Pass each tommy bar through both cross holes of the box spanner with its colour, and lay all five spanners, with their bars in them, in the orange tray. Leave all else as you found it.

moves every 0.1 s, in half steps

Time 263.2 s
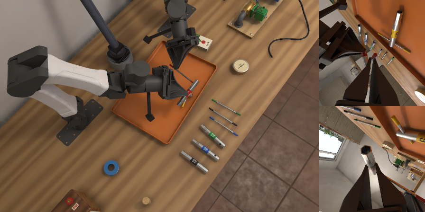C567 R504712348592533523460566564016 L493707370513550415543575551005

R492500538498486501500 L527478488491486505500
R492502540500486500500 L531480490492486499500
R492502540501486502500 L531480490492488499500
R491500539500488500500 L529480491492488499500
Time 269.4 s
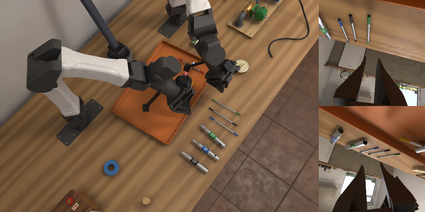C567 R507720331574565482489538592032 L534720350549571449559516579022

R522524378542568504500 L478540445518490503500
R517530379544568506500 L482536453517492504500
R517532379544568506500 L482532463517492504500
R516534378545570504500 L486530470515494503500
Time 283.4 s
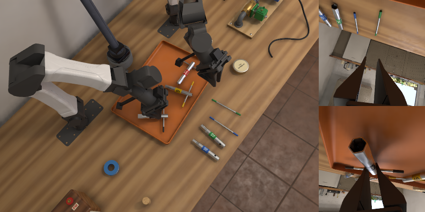C567 R478735333556581482494526596016 L528709353551563442560522577022

R504526483
R511518488
hold
R501518489
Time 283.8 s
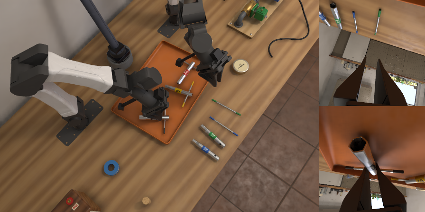C567 R480735333559578481497526596016 L528709353552563443559521577022

hold
R494518489497506503500
hold
hold
R500500500500500500500
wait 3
R499500498500500500510 L509494482497498497500
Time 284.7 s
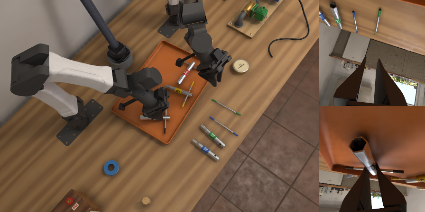C567 R480735333560578481497526596016 L529709353552563443559521578022

R500496500500502500509 L505500481500500500500
R501476507500504500500 L498510476505500503500
R501450514503502495500 L493518472509500505500
R506420513511506491500 L492528465511500507500
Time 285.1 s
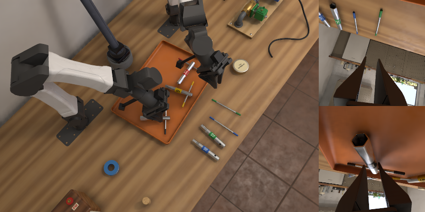C567 R480735333559578480498527596025 L528710351552564443560521577022

R516394507521510485503 L493538460515500509500
R549400481532518473500 L491548448517500512500
R578428454546528467500 L488554435519502513500
R591460428553534467500 L488556429519502513500
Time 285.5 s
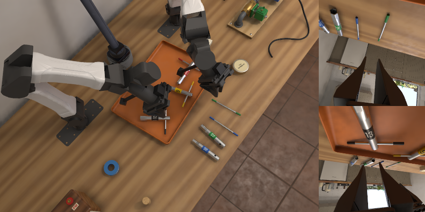C567 R484723332565574482505520598028 L529715346550568447559518579022

R600476420557536466503 L487558431519504513500
R613482423560536463500 L486558439520502512500
R622482425563536461500 L488554448520502512500
R627490424566538464500 L486548457517502512500
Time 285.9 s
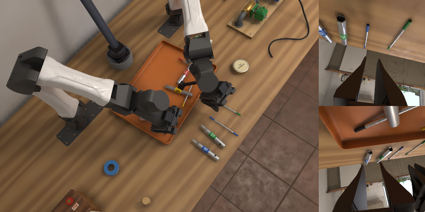C567 R495723316569570484529493595031 L529722334547574452559514580022

R623502422568538472500 L486540467516502510500
R605516432568536482500 L485534479513502510500
R582528445565534493500 L484528484
R560524463557526497500
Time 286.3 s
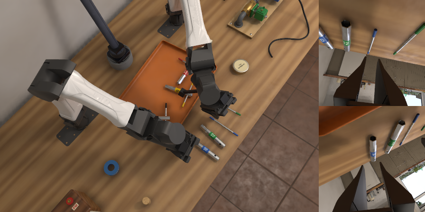C567 R509726303572569489546465582031 L529726329546577456559512580022

R545518479546520499500
R529510494
R515504503
hold
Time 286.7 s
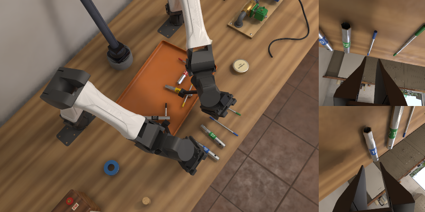C567 R514728299572569493552453572031 L529726329545578457559511580022

hold
R505520506504502502500
R505536509500504503500
R510550515
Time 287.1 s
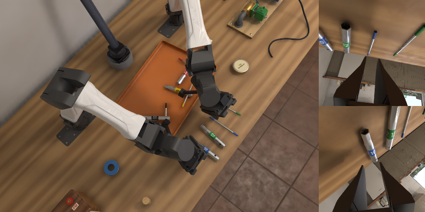C567 R514728300572569495552452570031 L529726329545578457559511580022

R515560519 L488514495504500505500
R513562523 L493528498504500502500
R511556520500504503500 L498544501
R507544512 L496562501504502502500
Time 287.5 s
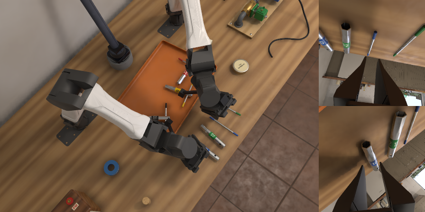C567 R516734303571570495552452571031 L529727329545578457558511580022

R508534506 L492578499504502505500
R507532505 L490584500
R505532506498504501493 L490576498
R501534507 L492560496
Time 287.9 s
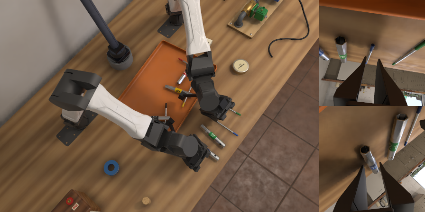C567 R518735303573569494552452571024 L529734330545579458558509581022

R499536508501502504495 L493546495
R498534507 L493540495
R496534508501502504500 L493540498
hold
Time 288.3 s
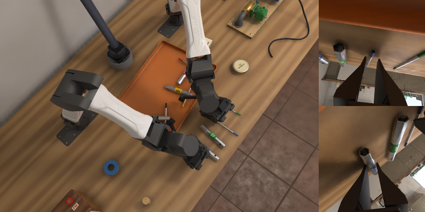C567 R518736304573568493552452571019 L529736329545578457558510581022

hold
L491534502
R494534508501502504481 L491534502504504505478
hold
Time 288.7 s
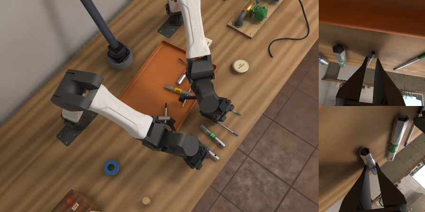C567 R518736304573568493551452571016 L529737329545578457558510580007

R494532508
hold
L491534505504502505500
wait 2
R497484503500502500500 L490492498498500501500
R497442503496500495500 L489454493493500501500
R476422509489494499500 L490432498493498498500
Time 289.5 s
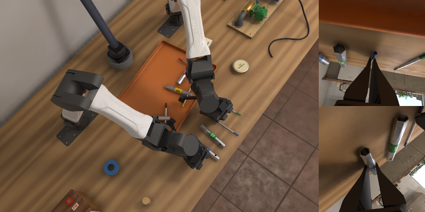C567 R519736304574567493551451571016 L529736329545578457559511580005

R457410520479486499500 L488418507
R463398528460476489500 L470412527495500504500
R475410539444466479500 L456410544490502510500
R477442548435458481500 L442408556478504518500
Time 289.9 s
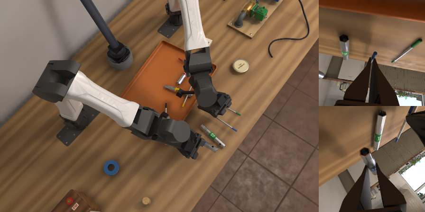C567 R514721308578562491541460582016 L527728332544578455559513580005

R480466548429454483500 L432418569468506524500
R486466543425454481500 L422436582465508529500
R489454537423454476500 L418444580459510532500
R494442536422454471500 L423442576454508533500
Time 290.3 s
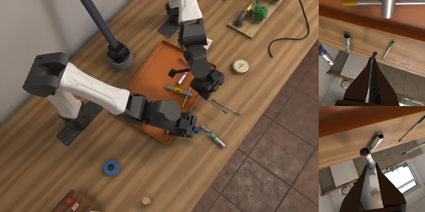C567 R510722317581558493519484597016 L518721347535577446558527577005

R496438537421452467500 L430438576453506534500
R498438538422452468500 L431436577453506534500
R496442539422454468500 L428438580454506535500
R496444542423454470500 L424450591461508535500
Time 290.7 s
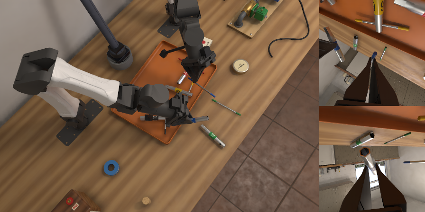C567 R507718325588548498495514599016 L508713361523570432555548568005

R496444545422454468500 L420462597468508537500
R495446548423454470500 L415464576465510536500
R495448551425454469500 L413464546464512535500
R494452552425456469500 L422486515473508530500
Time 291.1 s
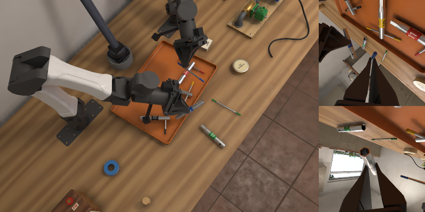C567 R505715334591541506475545586016 L498708373512560421550565556005

R492456553429458468500 L437506487482504525509
R493460545437464471500 L456510474485500520500
R498462533451474475500 L473504473487498516500
R504466517468484480500 L484492477488500510500
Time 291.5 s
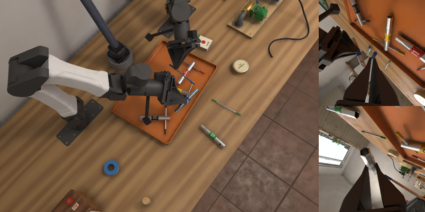C567 R503714342592537514463566565016 L492709371505557418546572552005

R511470507483492486500 L489478483488502507500
R510476502491496489500 L490478488
R507482499 L489482493
hold
hold
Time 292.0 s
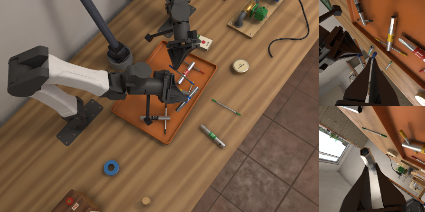C567 R504713343592536514463570561016 L491708370505555417545573551005

R502486506501502494500 L488488495495502504500
R499488511502504496500 L486490496
R498490517 L482492497497504505500
R498490520505504496500 L482492497
hold
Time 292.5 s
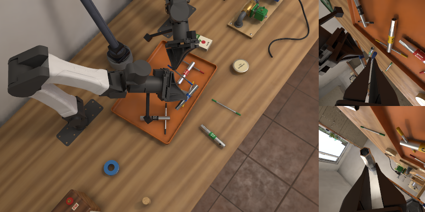C567 R503713345592536515463570561016 L490708370504555417545574551005

hold
R503490500502502496500 L495492497497502503500
L500492497497502500500
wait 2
R502492512500496497500 L502490496496500498500
R499492524500492497500 L505488493496498498500
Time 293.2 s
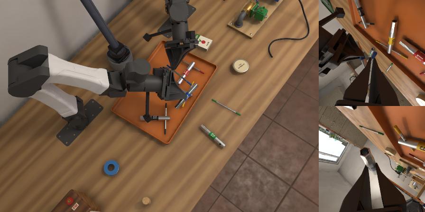C567 R503713346592536515463569562016 L490708370504555417545574551005

R499492527502490499500 L512488493496496498500
R499494527 L515488493494494499500
R498494523 L516488492
R499494521 L515488493494494499500
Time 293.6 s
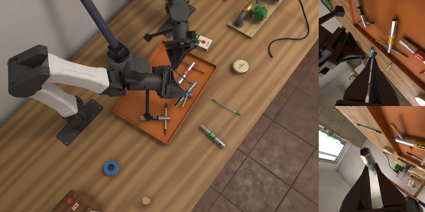C567 R503713348592536517461569561016 L491708370505555417544574551005

R500494518500494497500 L512488493
hold
R502494506 L505488493
R503494503502498499500 L502488493494500499500
R501494502
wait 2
R497498518502494499500 L514484491493494498500
R494500534500488500500 L527482488492490496500
R492500540500486500500 L534480488492488496500
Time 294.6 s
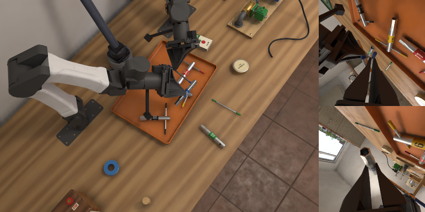C567 R503713349591536519461569561016 L492708370506555417544574552005

R490500547500484500500 L539480488492486496500
R488500546500486500500 L537480488492486496500
R489500543500486500500 L535480489492488496500
R489500540500486500500 L534480490492488496500
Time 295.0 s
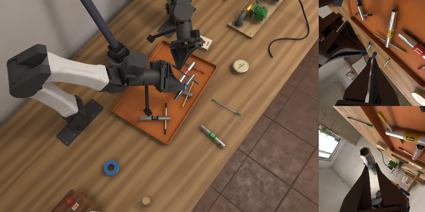C567 R502713354590536523458569559016 L495708370509555417541574554005

R489500537500488500500 L534480490492488496500
R490500529500490500500 L528480490
L521480491
R496500511 L512480490
